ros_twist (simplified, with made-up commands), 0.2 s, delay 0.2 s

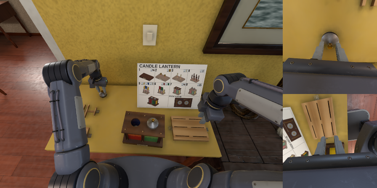R 319 -255 1029, 0 0 -100, -100 7 0, 22. L 602 315 855, 0 0 -100, 7 100 0, 32. Base. Camera 49 4 1528, 62 3 -78, 5 -100 0

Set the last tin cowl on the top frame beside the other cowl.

right_twist: {linear: {x: 0.000, y: 0.000, z: 0.000}, angular: {x: 0.00, y: 0.00, z: 0.00}}
right_gripper: {position: 0.022}
left_twist: {linear: {x: 0.000, y: 0.000, z: 0.000}, angular: {x: 0.00, y: 0.00, z: 0.00}}
left_gripper: {position: 0.000}
cmd_vel: {linear: {x: 0.000, y: 0.000}, angular: {z: 0.00}}
